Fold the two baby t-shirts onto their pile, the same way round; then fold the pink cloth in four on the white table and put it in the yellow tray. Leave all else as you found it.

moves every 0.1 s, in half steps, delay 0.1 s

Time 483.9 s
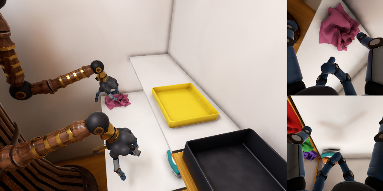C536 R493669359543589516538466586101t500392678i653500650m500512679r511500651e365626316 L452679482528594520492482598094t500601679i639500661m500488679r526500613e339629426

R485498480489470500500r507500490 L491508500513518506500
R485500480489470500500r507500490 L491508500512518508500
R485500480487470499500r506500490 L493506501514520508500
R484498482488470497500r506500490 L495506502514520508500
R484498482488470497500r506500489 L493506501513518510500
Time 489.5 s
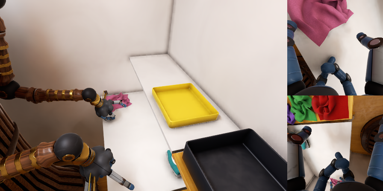C536 R471672338535592520421517559101t500392678i653500650m500512679r526500614e347618296 L454700453539587531568450554093t500601679i639500661m500488679r526500613e323626424

L506498457500506500500
L507498455500506500500
L508498458500506500500
L508500458498506499500
L509500456498506499500
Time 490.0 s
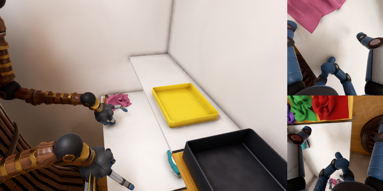C536 R471672338535592520421517559101t500392678i653500650m500512679r526500614e347618296 L457700440541587529571450550093t500601679i639500661m500488679r526500613e325627423

L509498456500506500500
L509498456500506500500
L508500458500506500500
L506500457500506500500
L506498457500506500500
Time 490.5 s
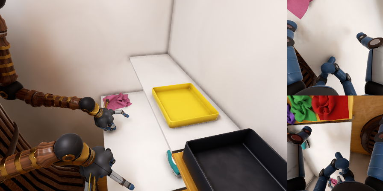C536 R471672338535592520421517559101t500392678i653500650m500512679r526500614e347618296 L459700428542587527574450546093t500601679i639500661m500488679r526500613e327627424

L507498455498506499500
L508498458498506499500
L508498458500506500500
L506498457500508500500
L506500457500508500500
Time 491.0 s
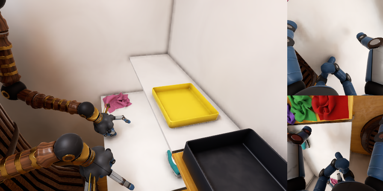C536 R471672338535592520421517559101t500392678i653500650m500512679r526500614e347618296 L462700416544587524576450541093t500601679i639500661m500488679r526500613e331628425

L506500457498506499500
L506498457498506499500
L506498457500508500500
L506498457500508500500
L506500457500508500500
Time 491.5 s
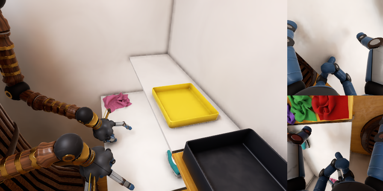C536 R471672338535592520421517559101t500392678i653500650m500512679r526500614e347618296 L464700405545587522578450537093t500601679i639500661m500488679r526500613e334628425

L504500456500508500500
L504498458498508499500
L504498458498508499500
L504498462500508500500
L502498470500506500500
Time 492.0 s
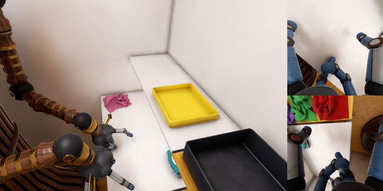C536 R471672338535592520421517559101t500392678i653500650m500512679r526500614e347618296 L466700392547586518581450530093t500601679i639500661m500488679r526500613e340629425

L502498477498506499500
L501498483
hold
L496500498
hold
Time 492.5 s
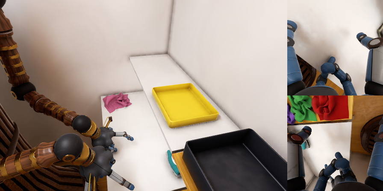C536 R471672338535592520421517559101t500392678i653500650m500512679r526500614e347618296 L467700388548586516582450529093t500601679i639500661m500488679r526500613e342629425

hold
hold
hold
L499498502
L498498504
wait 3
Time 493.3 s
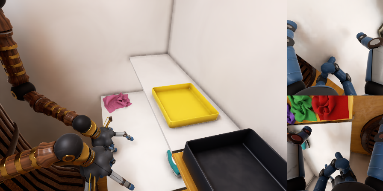C536 R471672338535592520421517559101t500392678i653500650m500512679r526500614e347618296 L467700388547586516582450529093t500601679i639500661m500488679r526500613e342629425

L496492509
L494484519
L491474529500498500500
L492468538500496500500
L489470554500492500500
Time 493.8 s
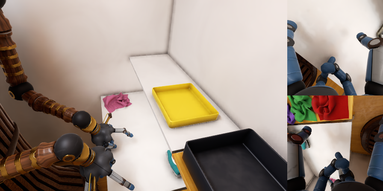C536 R471672338535592520421517559101t500392678i653500650m500512679r526500614e347618296 L466696393547587517581450529093t500601679i639500661m500488679r526500613e339629425

L486474566500492500500
L483480571500490500500
L482484573500488500500e467496490
L482486575502488501500
L483486576503488499500
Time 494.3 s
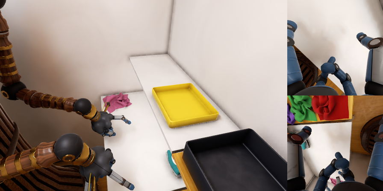C536 R471672338535592520421517559101t500392678i653500650m500512679r526500614e347618296 L461690414545587521578451537093t500601679i639500661m500488679r526500613e329628424

L483488576503488499500
R497498501 L482490575500488500500
L482492575500486500500
L483494576502486501500
L483494576502488501500
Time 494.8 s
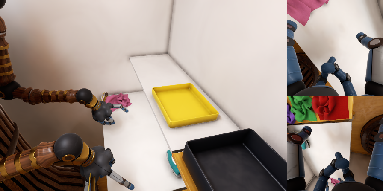C536 R471672338535592520421517559101t500392678i653500650m500512679r526500614e347618296 L457687435542587526573450546093t500601679i639500661m500488679r526500613e324627423

L482496575500488500500
L482496575500486500500
L482496575503486499500
L482500575503488499500
L482504575500488500500
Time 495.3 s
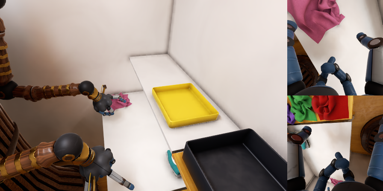C536 R471672338535592520421517559101t500392678i653500650m500512679r526500614e347618296 L452687456539587531567450554093t500601679i639500661m500488679r526500613e322626423

L482508573500488500500
L482512573500488500500
L481520571500488500500e508500493
L482528564502492501500
L487538544503496499500
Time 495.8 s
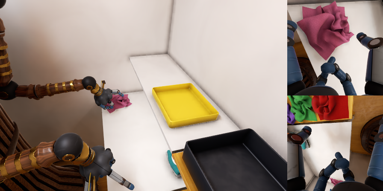C536 R471672338535592520421517559101t500392678i653500650m500512679r526500614e347618296 L448692475535587534562451561093t500601679i639500661m500488679r526500613e323626422

L491542525
L494536513
L498526505
L497514501
hold
